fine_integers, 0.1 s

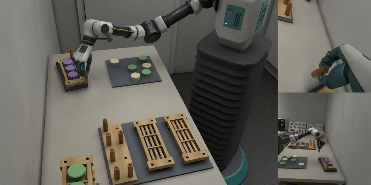R 593 -489 123, 6 -1 -100, 97 22 6, 12, tips 16 33 124, 24 60 125, 7 59 126, -10 43 56, -22 42 51. Base. Camera 1364 429 912, -63 -48 -61, -61 79 1
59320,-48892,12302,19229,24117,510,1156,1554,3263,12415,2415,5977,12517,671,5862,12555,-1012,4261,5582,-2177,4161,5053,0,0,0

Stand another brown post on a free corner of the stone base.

57463,-53865,12379,19616,23728,482,28,1587,4954,11824,2201,5213,12296,619,4996,12145,-1021,4269,5565,-2126,4125,5114,-4,-5,-4
